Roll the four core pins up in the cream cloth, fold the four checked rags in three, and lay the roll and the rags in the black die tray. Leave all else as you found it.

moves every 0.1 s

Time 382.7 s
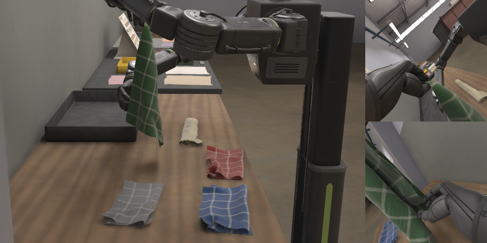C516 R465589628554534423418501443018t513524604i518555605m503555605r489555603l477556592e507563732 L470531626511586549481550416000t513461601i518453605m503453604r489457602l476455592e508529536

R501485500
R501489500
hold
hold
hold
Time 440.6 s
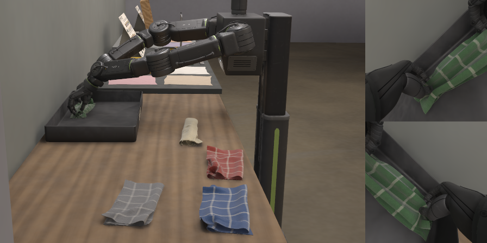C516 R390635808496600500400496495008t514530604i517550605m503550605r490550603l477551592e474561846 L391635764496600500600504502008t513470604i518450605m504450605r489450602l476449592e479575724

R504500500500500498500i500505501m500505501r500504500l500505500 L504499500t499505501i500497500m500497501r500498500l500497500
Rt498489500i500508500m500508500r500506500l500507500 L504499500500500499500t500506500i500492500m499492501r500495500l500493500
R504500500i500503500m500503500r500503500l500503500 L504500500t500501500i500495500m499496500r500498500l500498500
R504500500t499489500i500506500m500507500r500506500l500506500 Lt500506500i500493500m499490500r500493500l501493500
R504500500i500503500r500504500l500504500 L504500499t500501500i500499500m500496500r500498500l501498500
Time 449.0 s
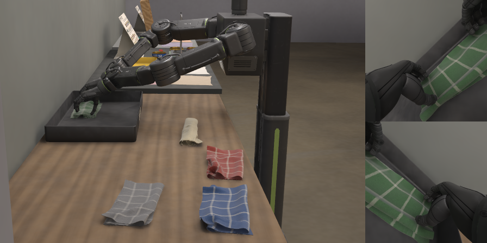C516 R395634807476597499403476495043t513512605i518567605m503568605r489567603l477568592e476560855 L399634764476597499597524501046t512489605i518430606m503430605r489431602l477429592e483580710

R501503500501500486500t500499500i500499500m500499500r500498500l500498500 L501504500501500486500i500504500m500505500
R501503500501500486500t500507499i500496500m500497500r500496500l500496500e497499487 L501504500501500486500i500501500m500501500r500505500l500505500
R499502500501500486500t500497500i500501500r500501500l500501500 L500504499500500486500t501491499i500505499m500503499r500505500l500505500
R500502499500500488500 L499503499500500488500t501501500i500502500m500501500r500500499l500499500
Rt500495501i500501500 Lr500498500
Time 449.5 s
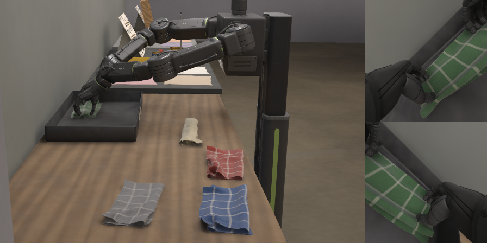C516 R395635807494600500400494495036t513517604i518564605m503565605r489563603l477565592e474559850 L399635764494600500600506501035t513483604i518435605m503435605r489437602l477436592e481578715

Rt500496501l500501500 L500501500l500497500
Lt500504501
Rt500497500 Lt500504501
Li500499500m500499500
Lt500503500
Rt500499500 Lt500503500
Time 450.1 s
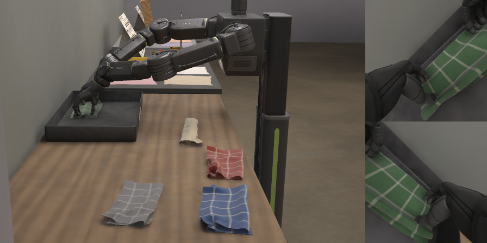C516 R395635807499600500400499495040t512512605i518565605m503565605r489565603l477567592e474559850 L399635764499600500600501501039t513486605i518435606m503435605r489435602l477433592e481577716

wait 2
R501500500
Rt500500499
R500501500 L500501499
R498501500 L498501499m501500500
R497501500t500501500 L496501499t500501500
R496501500t500501501 L494501499
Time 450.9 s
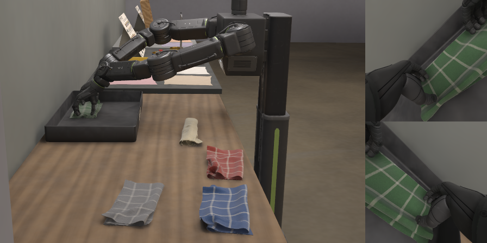C516 R395635807499600500400499495040t512512604i518565605m503565605r489565603l477567592e474560849 L399635764499600500600501501041t513488605i518435605m504435605r489435602l477433592e481577717

R495501500 L494501499
R494501500t500502501 L493501499t500498500i500501500r500502500l500502500
R495501499m500501500 L493501500t501491499i500505499m499502500r500506500l500506500
R495502499 L493501499t501484498i500508499m499504500
R496502500 L494501499t501482497i500508499m500505499r500505500l500505500
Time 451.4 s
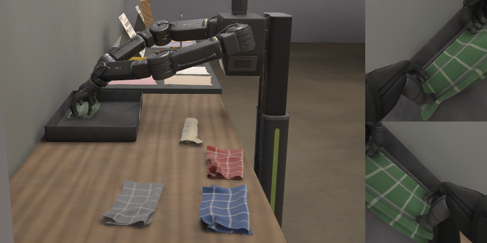C516 R392635807499600500400499495040t512512605i518565605m503565605r489565603l477567592e474561847 L395635763499600500600501501032t513483604i518439605m503437605r489439603l477437592e480577720

Rt501503500m500501501 Lt501490498r500504500l500504500
R499502500 L499500500t500497500i500503500m500503500r500505500l500505500
Rt501503499 Lt500502501r500505500l500505500
Rt501503499m500502500 Lt499504502
Rt501503499 Lm500501500r500503500l500503500
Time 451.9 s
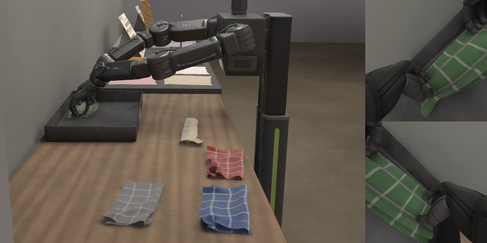C516 R391635807499600500400499495038t513514604i518565605m503565605r489565603l477567592e474562846 L394635763499600500600501501019t513475604i518445605m503442604r489446603l477444592e480577721

Lm500501501r500503500l500503500
hold
Lm500501500
Lm500501500r500502499l500501500
Rt500500501 L501501499500500501500
L502502499500499502500t500502500r500501500
Rm500501501 L503501499t500504501i500497501m500497501r500496501l500496500
